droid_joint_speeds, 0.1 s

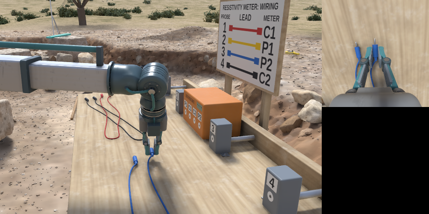R joints 19 88 171 171 20 -92 -101, 818 -181 39, 5 34 -94, 99 -14 0, 12. Torso joints 595. Base. Camera 654 -941 411, 23 92 -30, 97 -24 0

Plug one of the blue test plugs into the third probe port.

[-0.04, 0.07, -0.007, -0.007, 0.00, 0.18, 0.73, 1.00, 0.000, 0.000, 0.000, 0.00]
